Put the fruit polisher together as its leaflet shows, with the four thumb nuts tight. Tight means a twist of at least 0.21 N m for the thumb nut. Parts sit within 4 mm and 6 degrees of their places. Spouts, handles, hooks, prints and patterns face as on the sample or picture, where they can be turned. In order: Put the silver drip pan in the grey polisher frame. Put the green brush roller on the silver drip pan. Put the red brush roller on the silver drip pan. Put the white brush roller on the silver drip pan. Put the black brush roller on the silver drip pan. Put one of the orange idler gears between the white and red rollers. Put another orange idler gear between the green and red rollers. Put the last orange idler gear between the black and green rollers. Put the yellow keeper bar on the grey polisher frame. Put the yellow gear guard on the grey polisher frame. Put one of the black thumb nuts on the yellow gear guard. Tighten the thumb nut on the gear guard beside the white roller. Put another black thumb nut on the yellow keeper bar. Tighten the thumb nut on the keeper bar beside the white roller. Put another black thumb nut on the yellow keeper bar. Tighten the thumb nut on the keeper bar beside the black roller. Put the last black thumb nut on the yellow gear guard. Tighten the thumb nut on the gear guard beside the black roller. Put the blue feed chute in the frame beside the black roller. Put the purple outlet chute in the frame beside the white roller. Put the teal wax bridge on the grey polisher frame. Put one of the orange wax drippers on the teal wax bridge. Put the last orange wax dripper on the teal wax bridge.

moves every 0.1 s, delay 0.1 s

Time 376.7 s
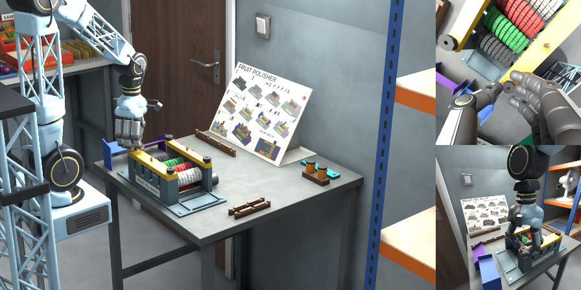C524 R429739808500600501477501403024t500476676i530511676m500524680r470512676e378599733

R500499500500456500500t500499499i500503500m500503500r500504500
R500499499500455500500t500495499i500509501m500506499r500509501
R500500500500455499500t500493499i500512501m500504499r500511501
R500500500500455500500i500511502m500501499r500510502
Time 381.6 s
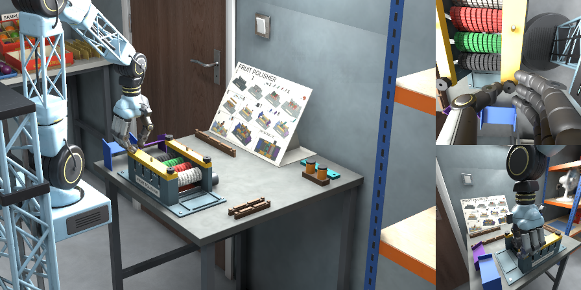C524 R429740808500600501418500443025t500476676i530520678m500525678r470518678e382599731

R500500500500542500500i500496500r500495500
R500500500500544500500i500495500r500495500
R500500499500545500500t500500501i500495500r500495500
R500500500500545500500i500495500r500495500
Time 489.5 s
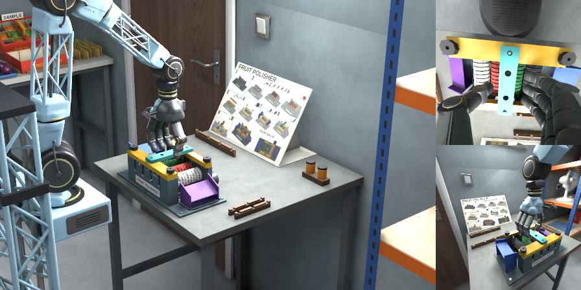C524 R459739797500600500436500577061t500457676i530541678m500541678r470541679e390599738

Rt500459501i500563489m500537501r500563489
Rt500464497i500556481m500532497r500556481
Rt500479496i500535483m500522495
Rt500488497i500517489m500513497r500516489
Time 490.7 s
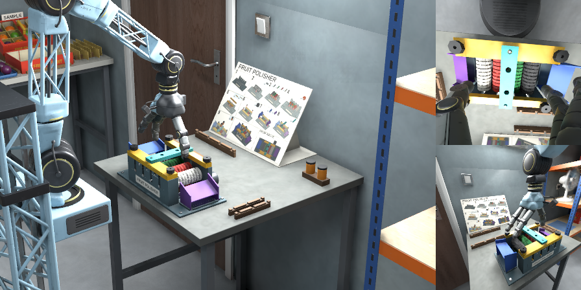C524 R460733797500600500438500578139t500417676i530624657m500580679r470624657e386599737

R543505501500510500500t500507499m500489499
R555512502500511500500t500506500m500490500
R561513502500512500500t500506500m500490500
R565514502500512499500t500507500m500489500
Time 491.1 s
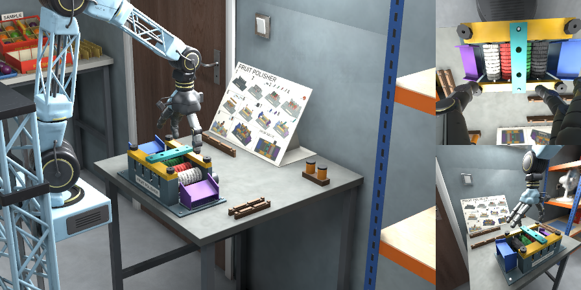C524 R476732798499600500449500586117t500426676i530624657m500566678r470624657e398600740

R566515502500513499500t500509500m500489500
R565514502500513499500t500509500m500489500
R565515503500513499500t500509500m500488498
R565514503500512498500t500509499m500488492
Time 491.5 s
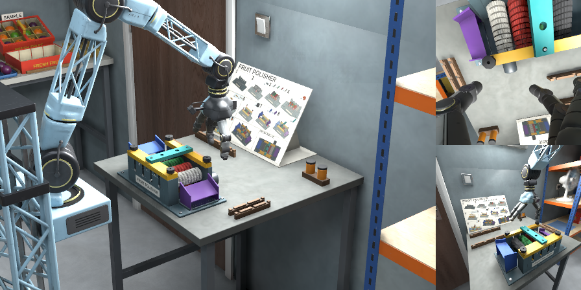C524 R502738799499600500465500594095t500434676i530624657m500553678r470624657e421606747

R565514503500512498500t500509500m500488488
R565514502500513499500t500509500m500490485
R566515502500513499500t500509500m500496492
R566514502500512498500t500510496m500497494
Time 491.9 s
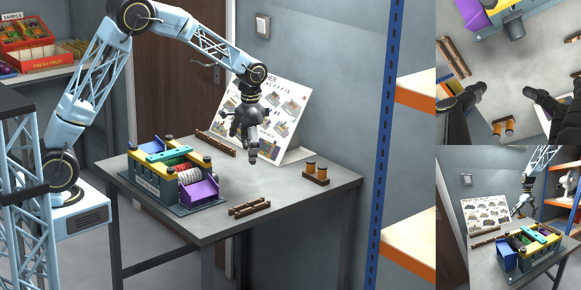C524 R528744801499600500483500598069t500444676i530624657m500537666r470624657e442617753

R565514503500512498500t500511491
R565514503500512498500t500511486
R565514503500513499500t500511485
R564514504500512499500t500506496i500499501m500497499r500499501
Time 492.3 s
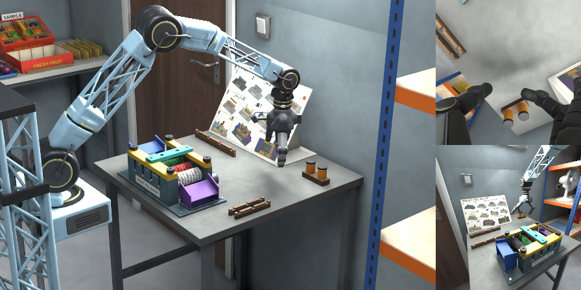C524 R555749802499600500500500600053t500458668i530624657m500534660r470624657e460632758

R559513503500511498500t500497503i500501500m500500501r500501500
R551511503500510498500t500498500m500500501
R539508503500508498500t500501496m500500501
R528505502500505499500t500503498i500497503m500495498r500497503
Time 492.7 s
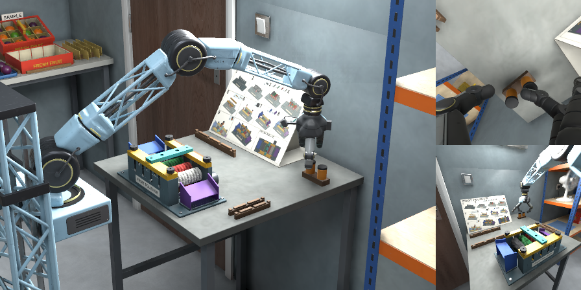C524 R579755803499600500517501599049t500461663i530625656m500533660r470625656e477651763

R518503502500503499500t500500499i500499501m500500499r500499500
R510501501t500501498
R505501501501501499500t500501498m500503501r500501499
R502500500r500503497
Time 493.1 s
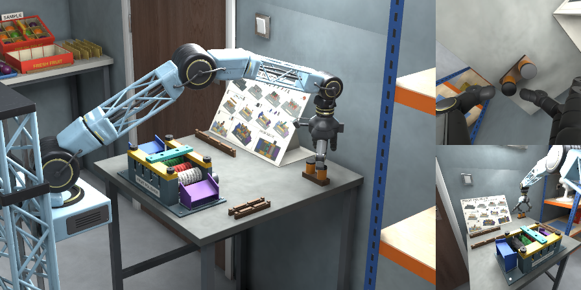C524 R587756804499600500522501598045t500463659i530624657m500532659r470621660e482660765

Rr500503497
Rr500505496
Rr500503497
hold
Rr500504496
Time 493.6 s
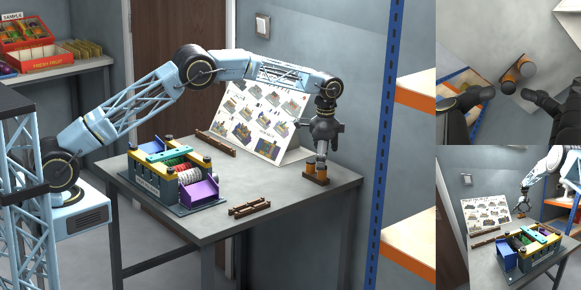C524 R588756804500600500523500597046t500464658i530624657m500533660r470621661e482660765

Rr500503497
hold
R500501500
R500505500r500503497
R501511500
R501515500r500503497
R500515500r500506494
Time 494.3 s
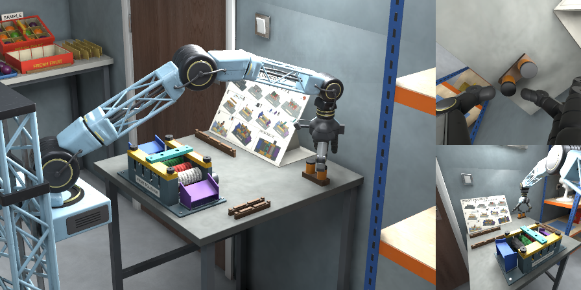C524 R588758804500600500523500597046t500464658i530624657m500533660r470618662e483661765

R499511500
R500506500
R500503500
R500501500
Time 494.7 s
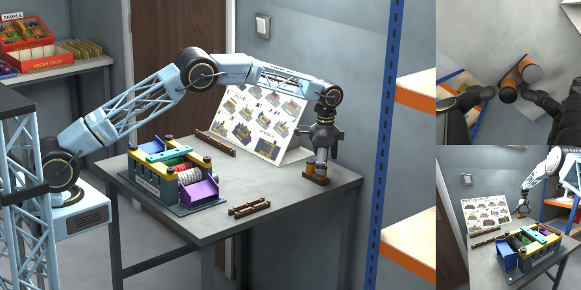C524 R588763804500600500523500597046t500464658i530624657m500533660r470619662e484663765

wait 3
Rt500502500m500497500
Rt500504500m500495500
Rm500495500
Rt500503500m500495500
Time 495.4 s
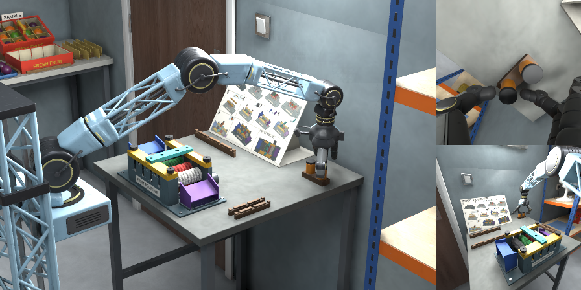C524 R588764804500600500523500597042t500465658i530624657m500531660r470619662e484663765

Rt500506500m500495500
Rm500495500
Rm500495500
Rt500504499m500495500
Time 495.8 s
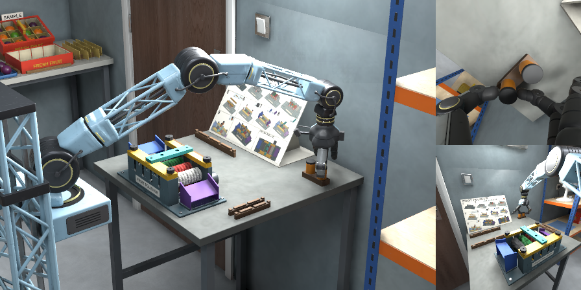C524 R588764804500600500523500597031t500470658i530624657m500525660r470619662e484663765

Rt500500499m500498499
Rt500502498i500498502m500495497r500503497
Rt500504497i500493506m500491495r500499501
Ri500490508r500495504
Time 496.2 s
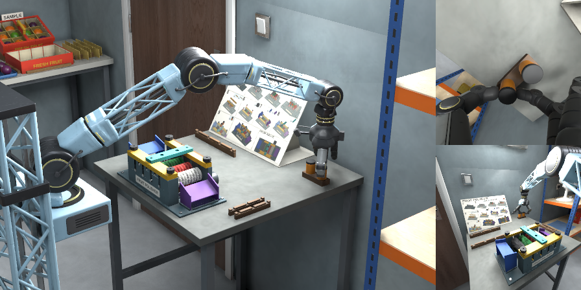C524 R588764804500600500523500597028t500471658i530623658m500523660r470618663e484663765

R500497500t500506498i500491507m500490497r500494504
R500491500i500492506r500494505
R499482500499499500500i500492505r500494504
R498473500499496500500i500492505r500492505
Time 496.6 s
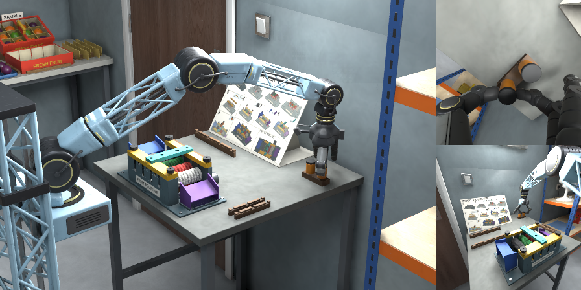C524 R588762804500600500522500597027t500472658i530612667m500522660r470611668e484662765

R490471500500493500500i500492505m500491496
R476477499500491500500i500492505r500495503
R460483499500489500500i500493504r500496502
R447486500500486500500
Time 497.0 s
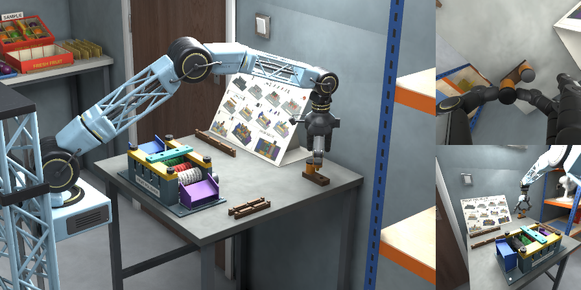C524 R582752804501600500512500599026t500472658i530602673m500522660r470604672e479654764

R440487499500485501500r500497501
R437487498500485501500i500498501m500490495r500497501
R437487499500485501500r500496502
R436487499500484501500r500495502
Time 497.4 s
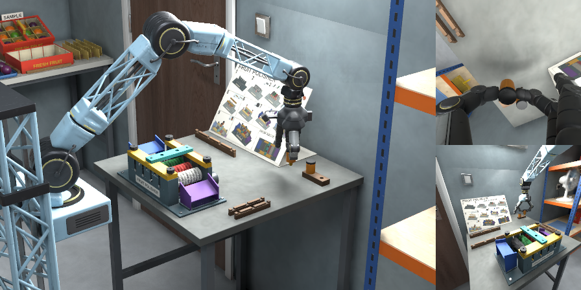C524 R558747803501600500491500600026t500472658i530599675m500522660r470599674e463634759

R436487499500484501500
R437487499500484502500
R437486500500485502500
R437487500500485502500
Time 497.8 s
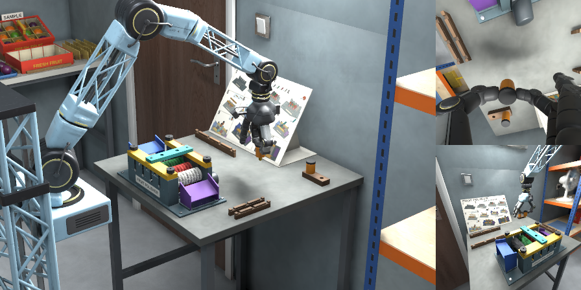C524 R532742802501600500469500595026t500472658i530598675m500522660r470595676e445619753

R436487500500484501500
R437487500500484501500
R437486500500484501500
R437487500499485502500
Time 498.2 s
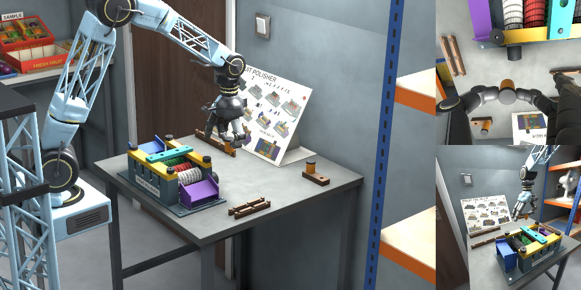C524 R506737802501600500449500586026t500472658i530598675m500522660r470595676e426608747

R438487500499485502500
R439487500500485501500
R444489500500485501500
R452492500500486501500
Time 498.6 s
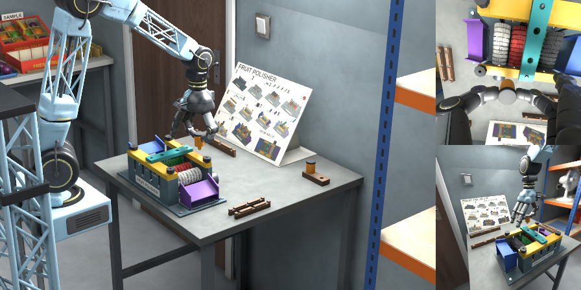C524 R481732801501600500431501573026t500472658i530598675m500522660r470595676e405602742

R465496501500488502500
R476499500500493502500
R485501500500497501500
R492503501500499501500
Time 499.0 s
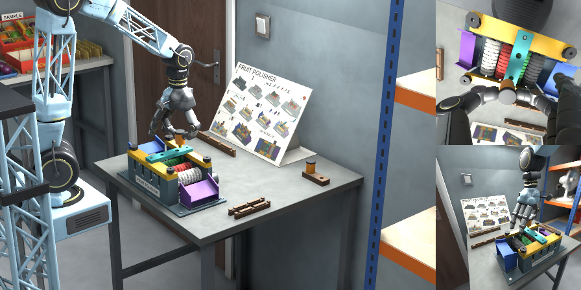C524 R467731801500600500422500562026t500472658i530598675m500522660r470595676e393599739

R496503500500499501500
R500502500
hold
hold
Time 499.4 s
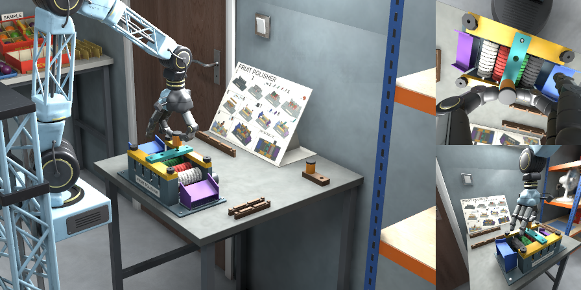C524 R466732801500600500421500561026t500472658i530598675m500522660r470595676e392599739

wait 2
R500500500
R499501501
R499503501501500500500
R499505501
R500505500
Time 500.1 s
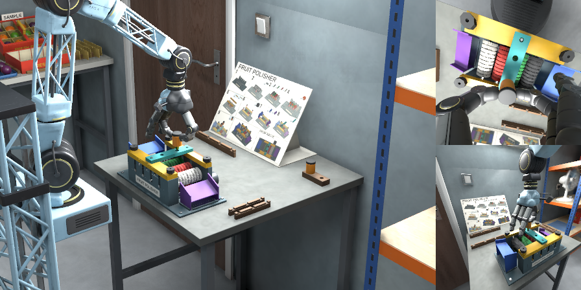C524 R465733801500600500421499562026t500472658i530598675m500522660r470595676e392599739

R500506500
R500506500
R500506500
R500506500
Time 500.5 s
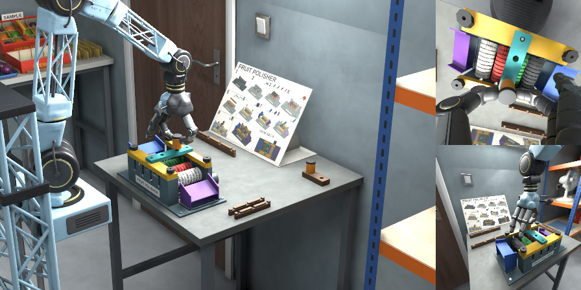C524 R465735801500600501421499562026t500472658i530598675m500522660r470595676e394599739

R500506500
R500506500
R500506500
R500504499
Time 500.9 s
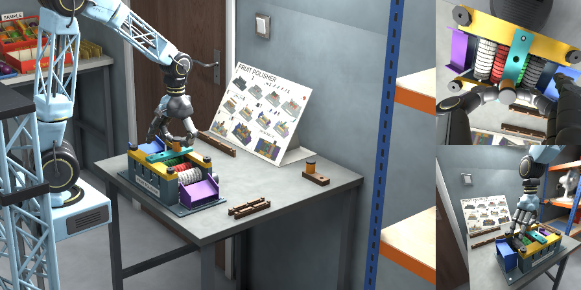C524 R465737801500600501421499562026t500472657i530598675m500522659r470595676e395600740

R500499500
hold
hold
hold
